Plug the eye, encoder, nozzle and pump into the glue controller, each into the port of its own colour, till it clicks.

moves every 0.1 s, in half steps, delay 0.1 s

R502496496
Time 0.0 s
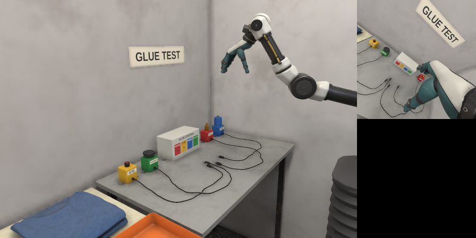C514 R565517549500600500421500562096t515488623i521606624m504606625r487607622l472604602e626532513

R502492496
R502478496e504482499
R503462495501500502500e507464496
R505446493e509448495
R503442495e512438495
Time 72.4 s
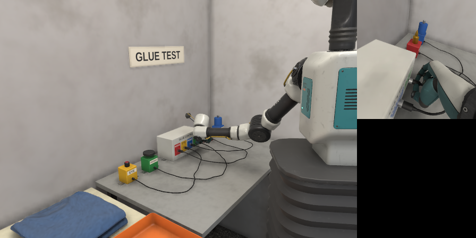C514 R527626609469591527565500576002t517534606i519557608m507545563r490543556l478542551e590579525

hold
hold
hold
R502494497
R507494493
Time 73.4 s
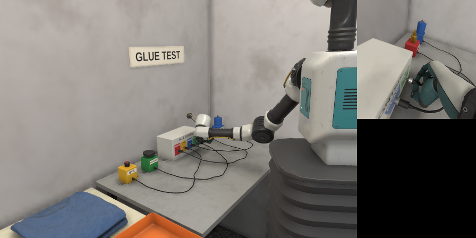C514 R531625606469591527565500576002t518534606i519556608m507545563r490543556l478542551e597581525

hold
hold
hold
hold
R503496495
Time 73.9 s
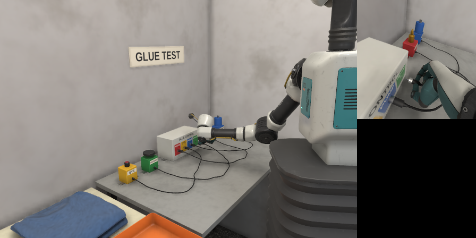C514 R532625605469591527565500576002t518534606i519556608m507545563r490543556l478542551e598581525

R501496498498500499500i504480485r500501500
R494498505495500494500
R489496509493502493500
R488496506496502495500
R492496504
R495494504
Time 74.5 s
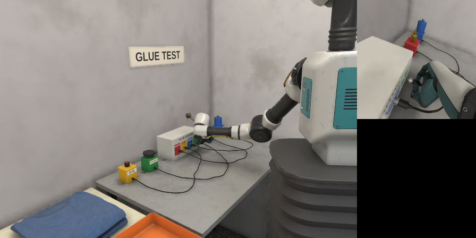C514 R529626607473593524566500575002t518534606i519556608m507545563r490543556l478542551e591579525

R498492503
R499494502
hold
hold
R502494497
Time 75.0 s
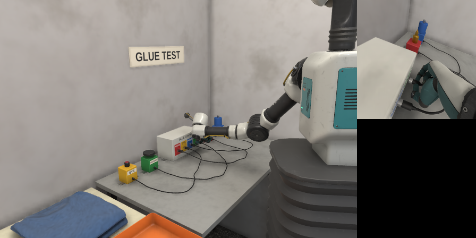C514 R528626608473593524566500575002t517534606i519556608m507545563r490543556l478542551e589578525

hold
hold
R500494500
R497494500
R495492504
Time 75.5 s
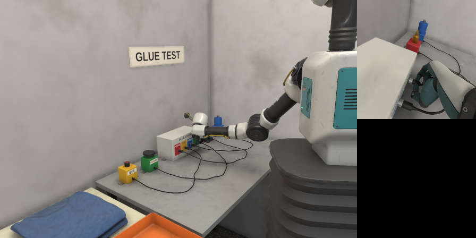C514 R528625608473593524566500575002t517534606i519556608m507545563r490543556l478542551e588578525

R493492503
R492492504
R493492503
hold
hold
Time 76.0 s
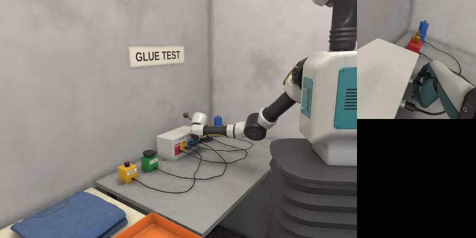C514 R527625609473593524566500575002t517534606i519557608m507545563r490543556l478542551e586577525

R498492499
R501492498
R505492496
R506492495
R506492495
hold
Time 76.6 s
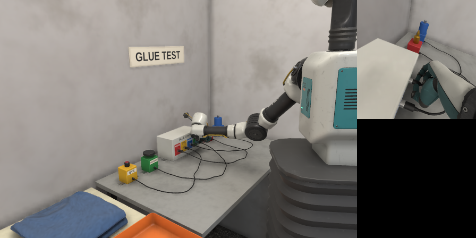C514 R527625609473593524566500575002t517534606i519556608m507545563r490543556l478542551e588577525

hold
Rt501510496i502489493
Rt499500500i500499500
Rt500498500i500502500
Rt500496500i500504500
Rt500492500i499509499m500499503r500499502l500499501
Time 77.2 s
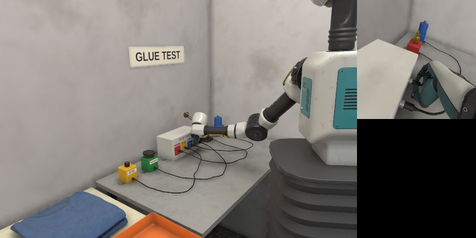C514 R527625609473593524566500575005t517532607i518559609m507545563r490543556l478542551e588577525

Ri499509499m500499507r500500504l501498505
Rt500498499i499505499m500498507r500499505l500499503
Rm500499507r500497505l501499506
R505490493t500502499i500499500m500500505r500497504l500499504
R506476492r500498503
